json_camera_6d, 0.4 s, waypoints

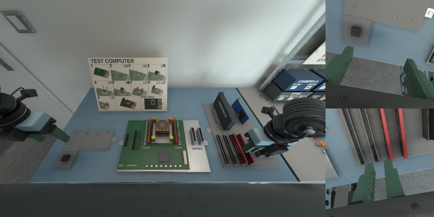R 332 154 413, 0 64 77, 100 0 0, 16. L -375 102 370, 1 64 77, 100 0 -1, 78. Base. Head 0 50. Camera 526, 0 -64 -77
{"right": {"position": [0.332, 0.154, 0.413], "rotation": [-0.003, -0.766, 0.643, 1.000, -0.001, 0.003], "gripper": 0.016}, "left": {"position": [-0.375, 0.102, 0.370], "rotation": [0.005, -0.767, 0.641, 1.000, 0.000, -0.008], "gripper": 0.078}, "base": [0.000, 0.000, 0.000], "head": [0.000, 0.874]}

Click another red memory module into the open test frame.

{"right": {"position": [0.346, 0.158, 0.460], "rotation": [-0.002, -0.766, 0.643, 1.000, -0.002, 0.001], "gripper": 0.020}, "left": {"position": [-0.375, 0.102, 0.370], "rotation": [0.005, -0.767, 0.641, 1.000, 0.001, -0.008], "gripper": 0.078}, "base": [0.000, 0.000, 0.000], "head": [0.002, 0.874]}
